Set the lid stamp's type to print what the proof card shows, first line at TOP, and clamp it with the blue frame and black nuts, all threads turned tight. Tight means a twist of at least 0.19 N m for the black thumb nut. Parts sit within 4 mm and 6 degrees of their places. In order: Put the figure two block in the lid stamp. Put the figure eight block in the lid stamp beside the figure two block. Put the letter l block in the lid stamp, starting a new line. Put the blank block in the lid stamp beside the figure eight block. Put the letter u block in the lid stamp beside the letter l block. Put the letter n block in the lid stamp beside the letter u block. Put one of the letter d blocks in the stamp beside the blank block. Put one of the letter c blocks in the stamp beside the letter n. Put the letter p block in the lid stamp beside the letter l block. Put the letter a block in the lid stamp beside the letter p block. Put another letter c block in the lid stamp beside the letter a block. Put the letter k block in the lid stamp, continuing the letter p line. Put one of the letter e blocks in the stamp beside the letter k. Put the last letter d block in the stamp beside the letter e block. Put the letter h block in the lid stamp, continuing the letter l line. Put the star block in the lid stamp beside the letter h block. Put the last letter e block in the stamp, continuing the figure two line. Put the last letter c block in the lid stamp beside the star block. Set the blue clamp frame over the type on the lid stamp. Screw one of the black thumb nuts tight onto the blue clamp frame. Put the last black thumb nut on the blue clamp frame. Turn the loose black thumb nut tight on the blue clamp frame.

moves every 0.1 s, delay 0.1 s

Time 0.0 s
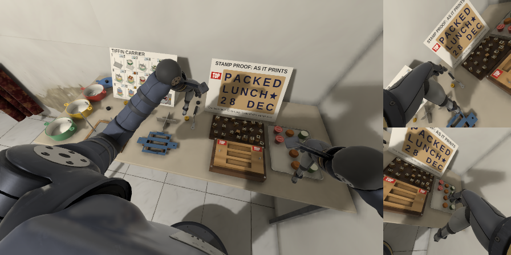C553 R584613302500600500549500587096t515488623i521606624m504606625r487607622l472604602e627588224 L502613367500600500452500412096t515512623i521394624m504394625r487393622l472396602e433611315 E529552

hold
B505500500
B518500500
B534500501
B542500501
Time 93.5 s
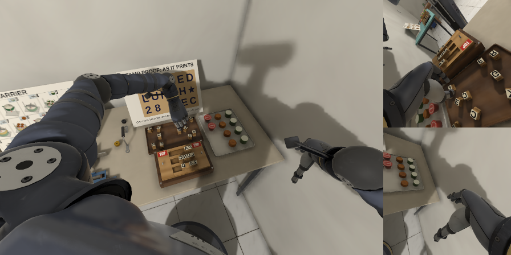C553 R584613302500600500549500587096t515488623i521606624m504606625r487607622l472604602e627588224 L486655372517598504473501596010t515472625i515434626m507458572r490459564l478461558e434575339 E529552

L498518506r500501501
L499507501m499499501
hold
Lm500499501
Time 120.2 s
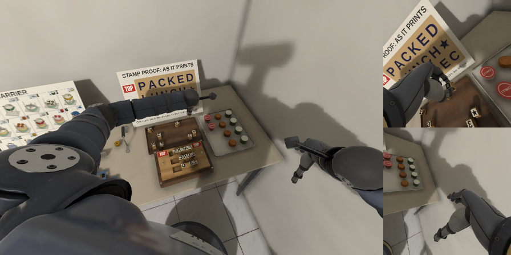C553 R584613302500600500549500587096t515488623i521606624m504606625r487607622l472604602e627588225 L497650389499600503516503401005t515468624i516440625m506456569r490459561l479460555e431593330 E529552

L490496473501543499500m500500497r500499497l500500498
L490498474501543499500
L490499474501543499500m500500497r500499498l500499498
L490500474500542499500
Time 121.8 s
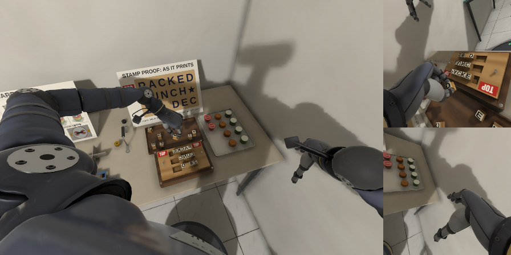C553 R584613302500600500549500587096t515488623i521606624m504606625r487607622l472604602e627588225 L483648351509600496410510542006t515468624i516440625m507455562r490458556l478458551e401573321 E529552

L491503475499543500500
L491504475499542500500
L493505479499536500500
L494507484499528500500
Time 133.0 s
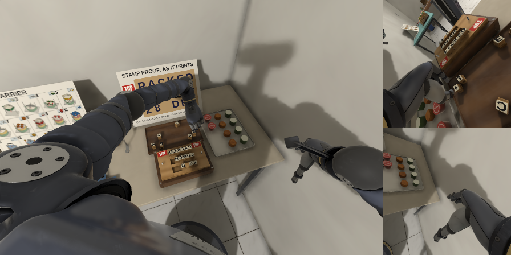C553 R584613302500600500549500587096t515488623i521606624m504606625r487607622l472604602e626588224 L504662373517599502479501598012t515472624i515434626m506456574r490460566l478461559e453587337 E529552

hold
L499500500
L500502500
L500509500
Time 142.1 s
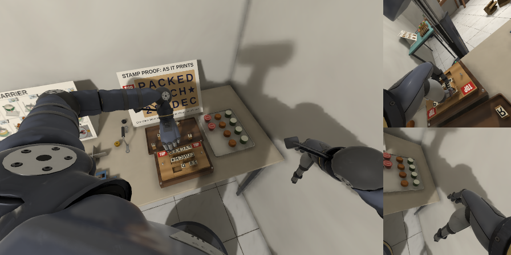C553 R584613302500600500549500587096t515488623i521606624m504606625r487607622l472604602e627588224 L478648333501600493476507597005t515468624i516440625m506456568r490460560l479460555e411578326 E529552

L525507464496495499500e505508500
L518509475497496498500m500500497r500499498l500499498e505506501
L509506488
L503503495
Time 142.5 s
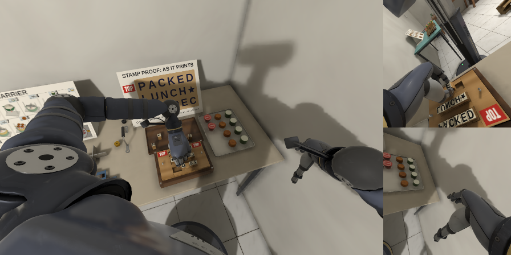C553 R584613302500600500549500587096t515488623i521606624m504606625r487607622l472604602e627588225 L488651319503599488470512595005t515468624i516440625m507456565r490459558l478459553e413581326 E529552

L500501499500500500500m500499498r500499499l500499498
hold
hold
L499505500500499500500r500499499
L499511500500498500500
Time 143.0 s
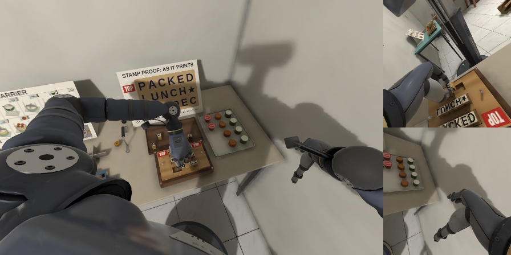C553 R584613302500600500549500587096t515488623i521606624m504606625r487607622l472604602e627588224 L488651319503599488470512595006t515468624i516440625m507455563r490458557l478458551e413582326 E529552

L499514500500498500500
L500512500
L500508501
L499504501
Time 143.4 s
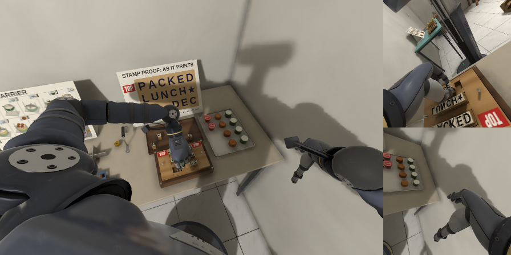C553 R584613302500600500549500587096t515488623i521606624m504606625r487607622l472604602e627588224 L488657319504599488468512594006t515468624i516440625m507455562r490457556l478458550e414584325 E529552

L500503500503500501500
L500504498507500502500
L502505497508500503500
L503505498507500502500
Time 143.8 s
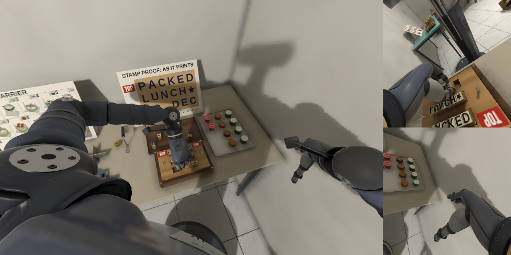C553 R584613302500600500549500587096t515488623i521606624m504606625r487607622l472604602e627588225 L488658319502600493468507594006t515468624i516440625m507455562r490457556l478458550e413584325 E529552

L502503499505500501500
hold
L500500500
hold
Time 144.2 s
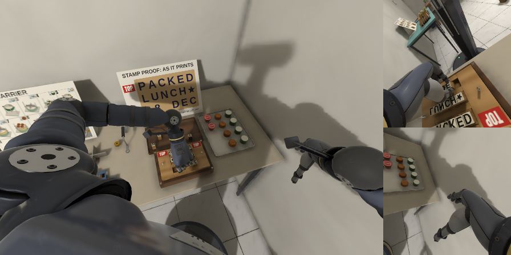C553 R584613302500600500549500587096t515488623i521606624m504606625r487607622l472604602e627588224 L489660318500600500468500595006t515468624i516440625m507455562r490457556l478458550e413584326 E529552

Lt501493498i501508497
Lt500498499i500503499
L500499500t500501500i500499500
L500498500t500502500i500498500
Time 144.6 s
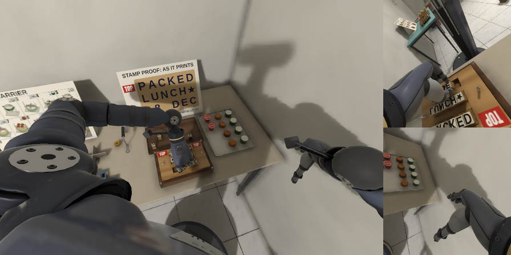C553 R584613302500600500549500587096t515488623i521606624m504606625r487607622l472604602e627588224 L489660318500600500468500595007t515469624i516439625m507455562r490457556l478458550e414584326 E529552

Lt500503500i500497500
L500498500t500503500i500497500
L500496500i499496500m500500502r500501501l500501501
L499489503500497500500r500503503l501503503
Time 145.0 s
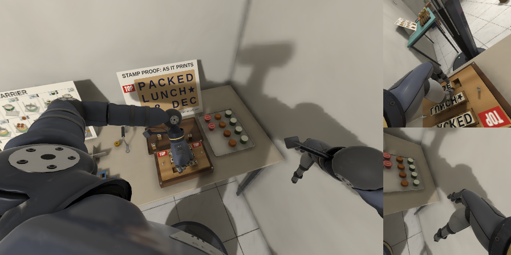C553 R584613302500600500549500587096t515488623i521606624m504606625r487607622l472604602e627588224 L489659318500600500468500595012t515472624i516436625m507455562r490457556l478458550e413584326 E529552

L499482508500493500500t501501500i500498500m500503505r500502506l500501504
L498483522500480500500m500503506r500501504l501502504
L496488536500468500500i500499500m500501509r500500507l501501507
L495494542500462500500t500496500i500504500r500500504l501501505
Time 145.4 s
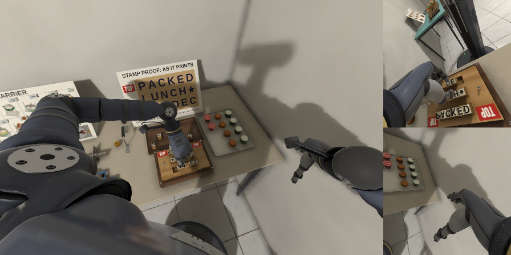C553 R584613302500600500549500587096t515488623i521606624m504606625r487607622l472604602e626588225 L488653325500600500449499586012t515473624i515433625m507458568r490460561l478461555e410580325 E529552

L495497543500461500500t500499501i500501501r500500504
L495499543500460500500t500498500i501503500r500500501e487487494
L496500544500460499500t500501500i500499500r500500501
L496500544501461499500
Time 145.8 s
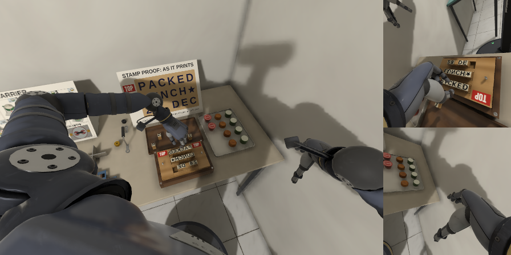C553 R584613302500600500549500587096t515488623i521606624m504606625r487607622l472604602e627588224 L486651344499600500410500543010t516471624i516435626m507457574r490460566l479461559e403575321 E529552

L495500543501461500500i499499500
L495500543500461500500
L496501542500461500500
L496503543501461500500
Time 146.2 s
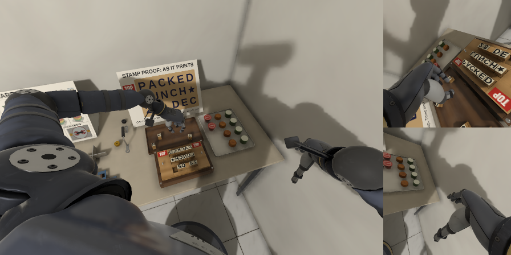C553 R584613302500600500549500587096t515488623i521606624m504606625r487607622l472604602e627588224 L484651363500600499401500486011t515472624i515434625m507457574r490460566l479461559e400573320 E529552

L497506543501461500500
L496510543501461500500
L497515541501463501500
L498522532501470501500
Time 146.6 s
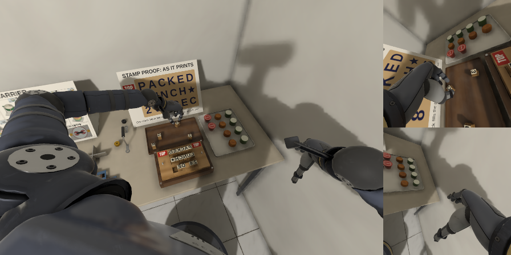C553 R584613302500600500549500587096t515488623i521606624m504606625r487607622l472604602e627588225 L482654381500600499425500434011t515472624i515434625m507457574r490460566l479461559e403575322 E529552

L499526521501480500500
L499519510501490500500
hold
hold
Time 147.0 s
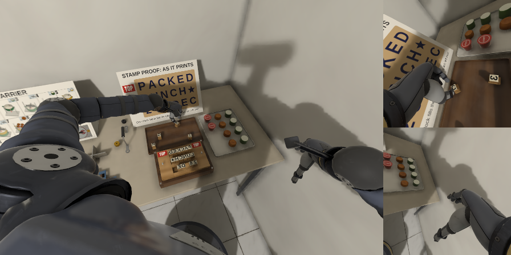C553 R584613302500600500549500587096t515488623i521606624m504606625r487607622l472604602e627588224 L481663389501600500444500417011t515472624i515434625m507457574r490460566l479461559e409582323 E529552

L500500499500500501500
hold
hold
L501508500
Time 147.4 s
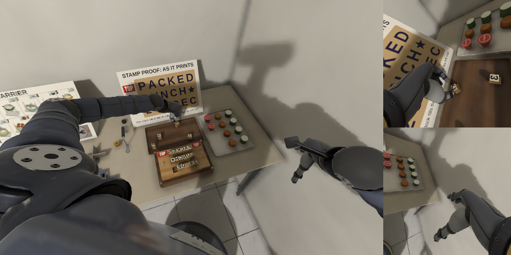C553 R584613302500600500549500587096t515488623i521606624m504606625r487607622l472604602e627588224 L481663389500600500444500417011t515472624i515434625m507457574r490460566l479461559e409583323 E529552

L500516500500501500500
L500517499
L500514500
L500509500
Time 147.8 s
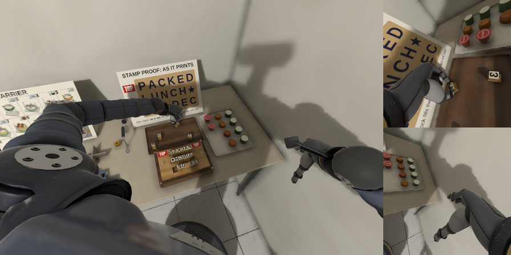C553 R584613302500600500549500587096t515488623i521606624m504606625r487607622l472604602e627588224 L481668389500600500444500417011t515472624i515434625m507457574r490460566l479461559e411585323 E529552

L500504500
L500501500
hold
hold
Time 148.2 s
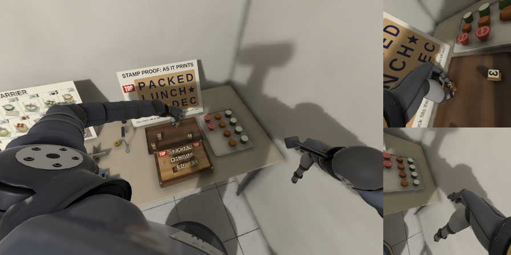C553 R584613302500600500549500587096t515488623i521606624m504606625r487607622l472604602e627588224 L481670389500600500444500417011t515472624i515434625m507457574r490460566l479461559e412586323 E529552

L500500500t499497500i500504500
L500501500i500505500
L500500500t500496500i501505500
L500498500t500497500i501505500
L500489500t500501500i500502499
L500478498500501500500t501496499i501506498m500500499r500500499
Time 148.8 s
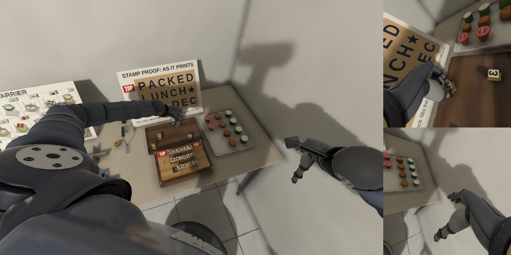C553 R584613302500600500549500587096t515488623i521606624m504606625r487607622l472604602e627588224 L481670389500600500444500417007t515469624i516438626m507457574r490460566l479461559e412587323 E529552

L500461491501508500500t501491498i501509497m500500497r500500497l500500498e483474500
L500450481501517499500t501488497i501510497l501500497
L501458470501526499500i501509497m500500497r500500497
L501475461500534499500t501489497i502510497m500500497r500500497l501499497
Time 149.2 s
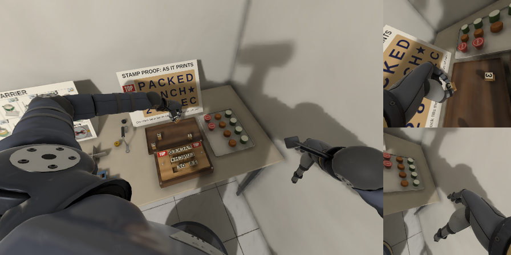C553 R584613302500600500549500587096t515488623i521606624m504606625r487607622l472604602e627588224 L481655385500600501434501425005t515469624i516440625m507457572r490460564l479461558e405577323 E529552

L501487459500537498500m500500497r500500497
L501493460500537498500m500500497r500500497l500500498
L502498458500537498500m500500497r500500497l500500498
L502500456500540497500
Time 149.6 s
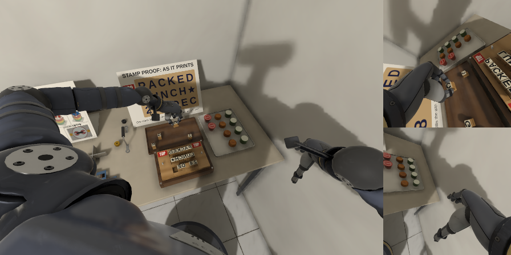C553 R584613302500600500549500587096t515488623i521606624m504606625r487607622l472604602e627588224 L482648369502600502406503467005t515468624i516440625m507456568r491460560l479460555e398569319 E529552

L502501453499543497500m500500497r500499498l500499498
L502500452499544497500e504504503
L502501452498544498500
L502501453498544498500m500499498r499499499l500499499
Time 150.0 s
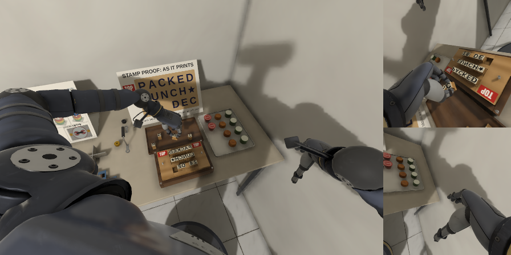C553 R584613302500600500549500587096t515488623i521606624m504606625r487607622l472604602e627588225 L483648349506600499404506526005t515468624i516440625m507456565r491459558l479460552e398570318 E529552

L502502452498543498500
L502503452498543498500
L502505455497541499500t502489497r500499499l500499499
L502508464498534500500e521513512
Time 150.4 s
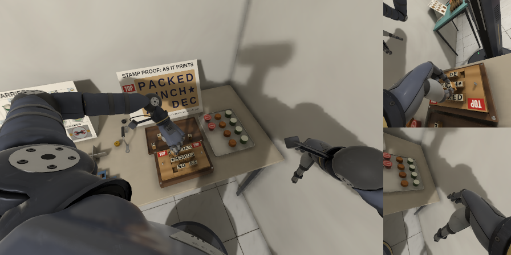C553 R584613302500600500549500587096t515488623i521606624m504606625r487607622l472604602e627588224 L483648329507600493438510578006t515468624i516440625m507455563r490458557l478459551e403575321 E529552

L502508475498523500500
L501504488499511500500
hold
hold
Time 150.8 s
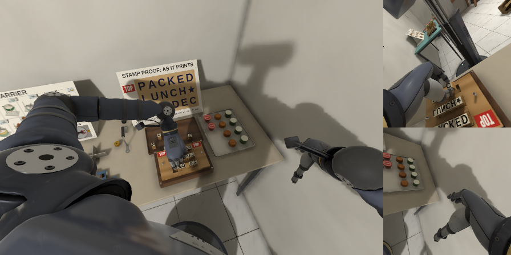C553 R584613302500600500549500587096t515488623i521606624m504606625r487607622l472604602e626588224 L484651318504599489470512595006t515468624i516440625m507455563r490458556l478458551e409579325 E529552

L500500500499500500500
hold
hold
L501507499500499500500
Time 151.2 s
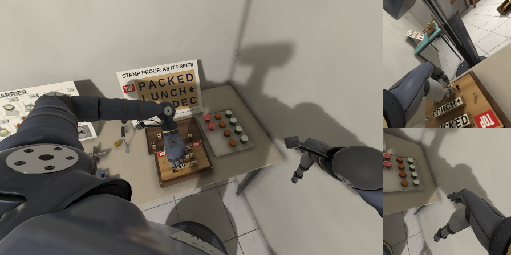C553 R584613302500600500549500587096t515488623i521606624m504606625r487607622l472604602e627588224 L484651318504599488470513595006t515468624i516440625m507455563r490458556l478458551e409579325 E529552

L501513499500498500500
L501515499
L500512499
L500508500
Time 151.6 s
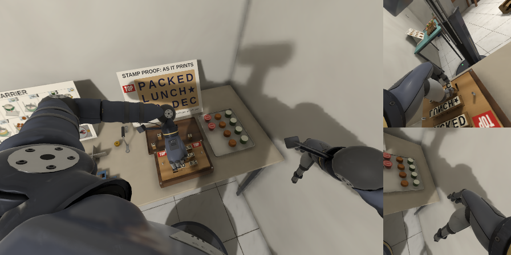C553 R584613302500600500549500587096t515488623i521606624m504606625r487607622l472604602e627588225 L484655317504599488469513594006t515468624i516440625m507455563r490458556l478458551e410581325 E529552

L500504501501499500500
L500503500504500501500
L500504498507500502500
L501505497508500503500
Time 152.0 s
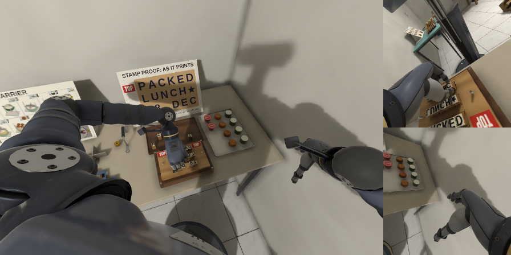C553 R584613302500600500549500587096t515488623i521606624m504606625r487607622l472604602e627588224 L484658318503599490468510594006t515468624i516440625m507455563r490458556l478458551e410582324 E529552

L501505497507500502500
L501502498504500501500
L500501499
hold
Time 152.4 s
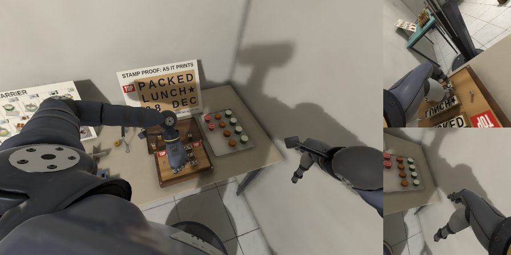C553 R584613302500600500549500587096t515488623i521606624m504606625r487607622l472604602e627588225 L485660317500600500468500595005t516468624i516440625m507455563r490458556l478458551e410582324 E529552

L500501500500500500500
E502501
E519506
E547514
E577522
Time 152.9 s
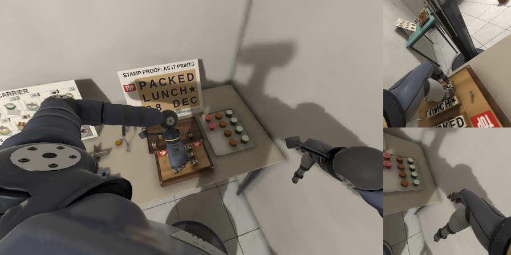C553 R585613301500600500550500587096t515488623i521606624m504606625r487607622l472604602e627588222 L486659317500600500469500595005t516468624i516440625m507455563r490458556l478458551e412582326 E530553

E592526
E585525
E558517
hold
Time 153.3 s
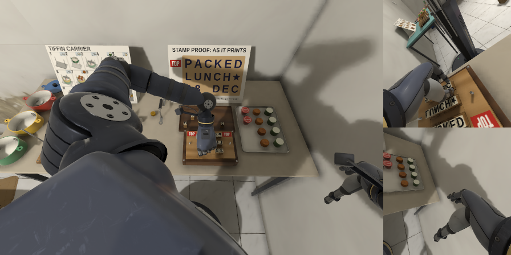C559 R604611270500600500576500565096t515488623i521606624m504606625r487607622l472604602e617586183 L516658319500600500503500600005t516468624i516440625m507455563r490458556l478458551e449580352 E550558

hold
hold
hold
hold
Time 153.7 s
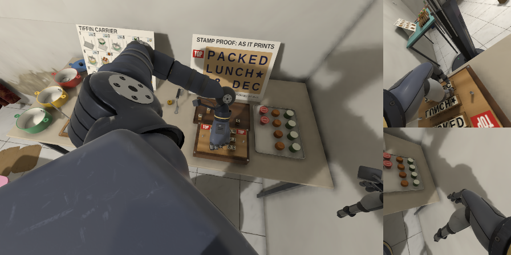C561 R607611260500600500583500556096t515488623i521606624m504606625r487607622l472604602e611586171 L525657318500600500514500599005t516468624i516440625m507455563r490458556l478458551e462579358 E556560

hold
Lt501491498i501508498
L500500500t500497499i500503499
L500499500t500501500i500499500
L500499500t500502500i500498500
L500498500t500503500i500497500
L500497500
L500492500i500498500m500500501r500500501l500500501
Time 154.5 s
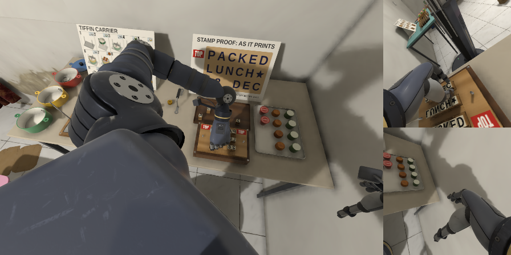C561 R607611260500600500583500556096t515488623i521606624m504606625r487607622l472604602e611586171 L525656318500600500514500599010t515471624i516437625m507455563r490458556l478458551e462579358 E556560

L499486500i499498500m500501505r500500503l500502504
L493481502m500502507r500501503l500501503
L485479504m500502505r500502507l500501504
L468485509m499500506
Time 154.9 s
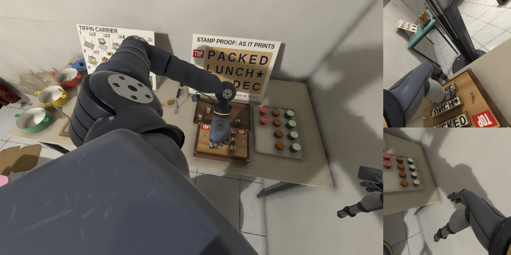C561 R607611260500600500583500556096t515488623i521606624m504606625r487607622l472604602e610586171 L523650318500600500514500599011t515472624i515434626m507457568r490458559l478459554e460576358 E556560

L451494515m499499504r500500504l501502504
L443499517m499499504r500500502
L442500517500499500500r500500502l501501503
L443500517
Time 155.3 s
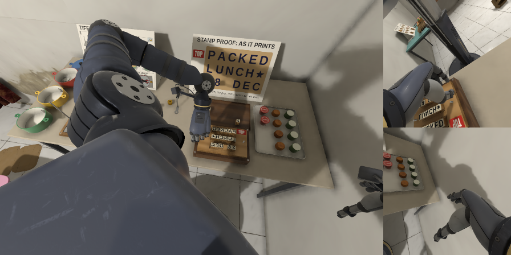C561 R607611260500600500583500556096t515488623i521606624m504606625r487607622l472604602e611586171 L503647324500600500514500599011t515472624i515434626m506457573r490460565l479461558e444565357 E556560

L444500517
L444500516
L443500517
L443501517
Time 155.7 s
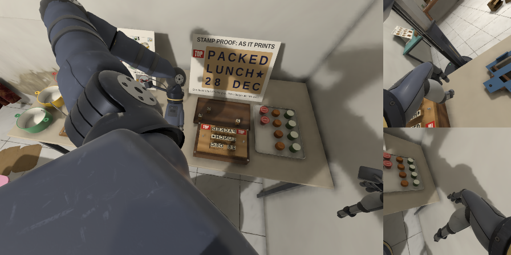C561 R607611260500600500583500556096t515488623i521606624m504606625r487607622l472604602e611586171 L475647332500600500513500599011t515472624i515434626m506457574r490460566l479461559e427545349 E556560

L443502517e483475484
L444504517
L445508517
L447516516500499501500
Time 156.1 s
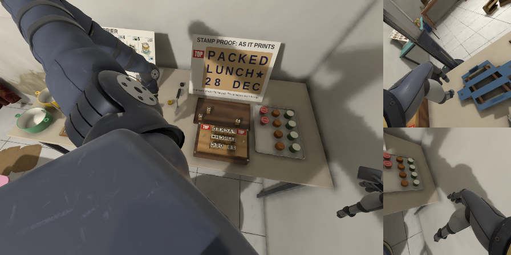C561 R607611260500600500583500556096t515488623i521606624m504606625r487607622l472604602e611586171 L454649339501600500513500599011t515472624i515434626m506457574r490460566l479461559e422537344 E556560

L453524515
L467530510
L482530505
L493519502
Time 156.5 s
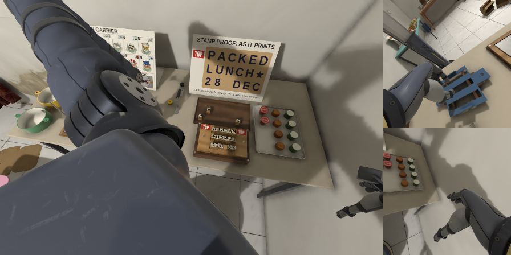C561 R607611260500600500583500556096t515488623i521606624m504606625r487607622l472604602e611586171 L436659344500600500512500599011t515472624i515434626m506457574r490460566l479461559e422539344 E556560

hold
hold
hold
hold
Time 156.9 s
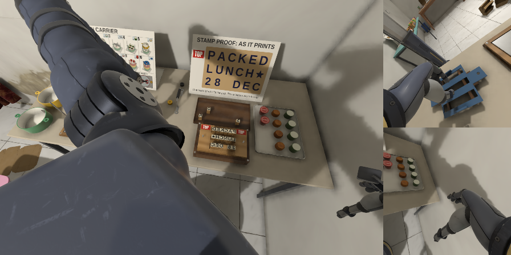C561 R607611260500600500583500556096t515488623i521606624m504606625r487607622l472604602e611586171 L435663344500600500512500599011t515472624i515434626m506457574r490460566l479461559e424542346 E556560

hold
Lt499502500i500496500m500500501
Lt499517502i500481500m500497511r500501505l500500502
Lt499540498i500462495m498473535r498491529l500501515
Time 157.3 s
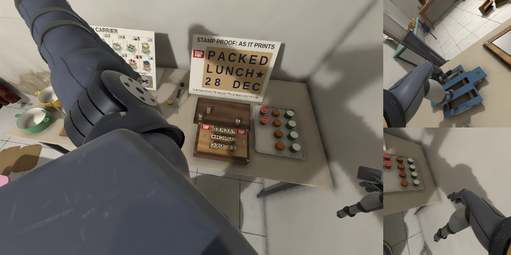C561 R607611260500600500583500556096t515488623i521606624m504606625r487607622l472604602e611586171 L435663344500600500512500599014t515473624i515432626m506457575r490460566l479461559e424542346 E556560

L500500500t500554487i501451487m498435538r495457547l497481540
Lt500546481i503460485m497421521r494419535l492439539
Lt499527484i503477489m500443501r496420509l488417509
Lt500510492i504487492m501475494r502450491l492437488
